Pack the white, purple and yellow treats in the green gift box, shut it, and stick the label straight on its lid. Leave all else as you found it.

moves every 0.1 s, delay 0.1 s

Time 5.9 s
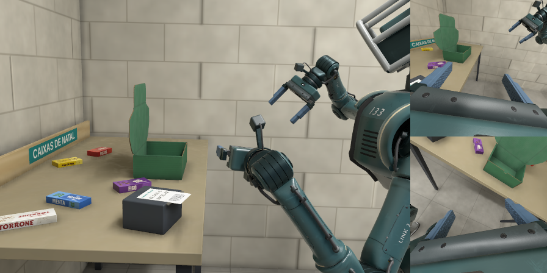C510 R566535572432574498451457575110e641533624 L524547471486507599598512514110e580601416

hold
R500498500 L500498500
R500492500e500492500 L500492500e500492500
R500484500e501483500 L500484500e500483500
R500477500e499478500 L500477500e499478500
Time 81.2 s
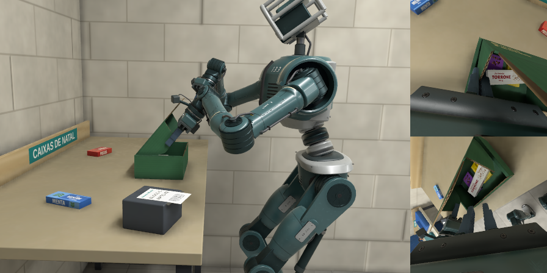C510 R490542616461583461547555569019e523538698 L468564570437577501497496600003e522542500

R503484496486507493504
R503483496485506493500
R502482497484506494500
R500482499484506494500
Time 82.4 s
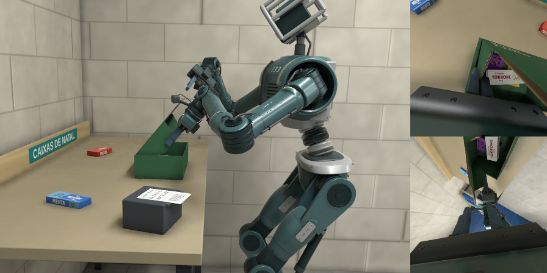C510 R487523617466549420576565508034e534549702 L468564570437578501497496600003e522542500

R489507507491504496500
R494505504
R498502501
R499501500500500500500
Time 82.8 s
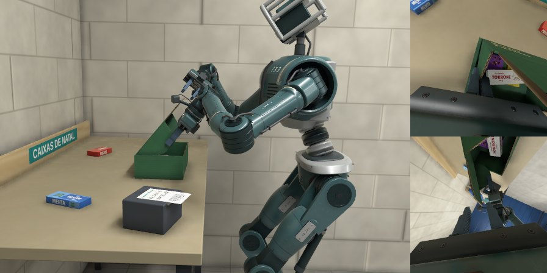C510 R483525620464542417579562497034e540555703 L468564570437578501497496600003e522542500

hold
R499500497500500500497
R497502487
R494506477500501501489
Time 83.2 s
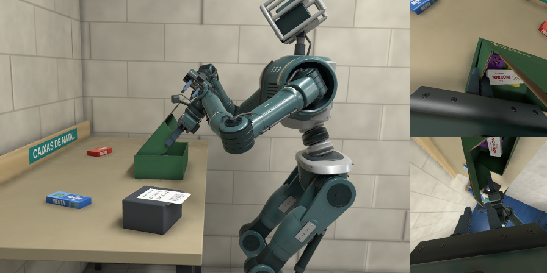C510 R483525619464542417579562497031e540555703 L468564570437578501497496600003e522542500

R490510471
R488513470500500500491
R489512474500500500500
R491509481
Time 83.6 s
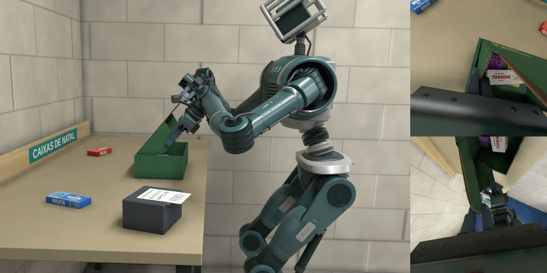C510 R479530606464542417578562497013e535557695 L468564570437578501497496600003e522542500

R495505490
hold
hold
R500500500500500500487 L500501500501500500513
hold
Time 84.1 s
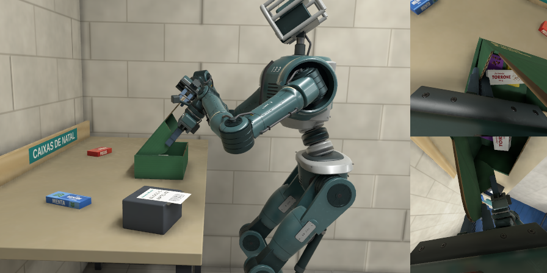C510 R477532603463541417578562497013e533558691 L468564570437578501497496600003e522542500

hold
hold
L502497501
L510488500
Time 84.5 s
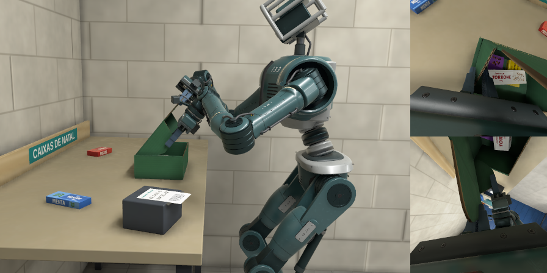C510 R477532602463542417578563497002e533558691 L468564570437577502497495600016e523542500

L518477498e496486495
L523472491500501499500e498476487
R501501500500500501500 L523474481500502497500e506478479
R503503500500500507500 L517481467502503495500e522483466
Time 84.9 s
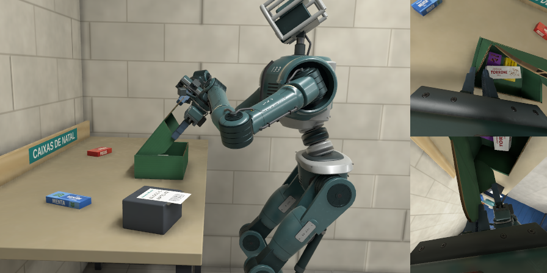C510 R477532602463542417578563497002e533558691 L475556569437578503497495600016e522537497

R505505500500501514500 L508487458503505491500
R505507500500501517500 L497490463503506487500
R505507500500500518500 L487490475504507485507
R504507500500500518500 L479490488504506484500
